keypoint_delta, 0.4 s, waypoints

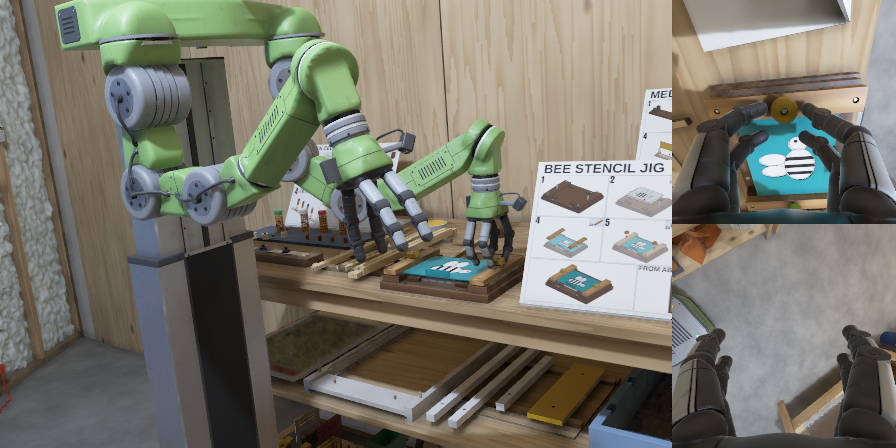R 52 215 874, 26 94 -22, 34 -30 -89, 126, tips 18 -74 147, 18 74 147, -18 74 147, -18 -74 147. L 298 395 1393, 1 100 0, -72 1 -70, 37, tips 19 27 147, 18 -26 147, -18 -26 147, -18 26 146. Base. Camera 461, -2 20 98, 100 10 0

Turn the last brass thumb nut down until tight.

R500500500t500500500i500500500m500500500r500500500 L500500500505499502495499499t500496500i500503500m500503500r500498500 B500500500
